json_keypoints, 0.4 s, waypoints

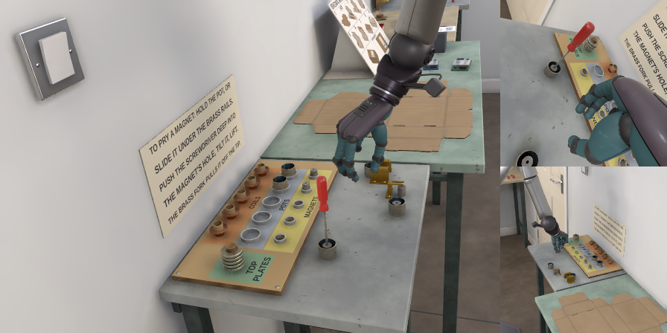R 486 -51 95, 3 -1 -100, 68 74 1, 32, tips 15 24 124, 24 70 125, 6 71 125, -10 40 66, -21 39 59. Base. Camera 242 772 554, 46 -77 -44, -88 -44 -15
{"arm": {"points": [482.6, -49.1, 214.5, 468.9, -69.8, 94.3, 503.8, -31.7, 94.8], "thumb": [15.3, 23.8, 124.2], "index": [23.5, 70.4, 125.0], "middle": [6.0, 70.6, 125.2], "ring": [-9.8, 40.0, 66.0], "little": [-21.3, 39.2, 59.4]}, "base": [0.0, 0.0, 0.000]}

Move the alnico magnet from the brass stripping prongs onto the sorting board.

{"arm": {"points": [457.4, -111.6, 196.1, 452.5, -137.0, 76.0, 464.5, -86.6, 76.1], "thumb": [15.4, 23.5, 124.3], "index": [23.5, 70.6, 125.0], "middle": [5.9, 70.2, 124.6], "ring": [-9.7, 40.0, 65.2], "little": [-21.0, 39.2, 59.5]}, "base": [0.2, -0.1, 0.000]}
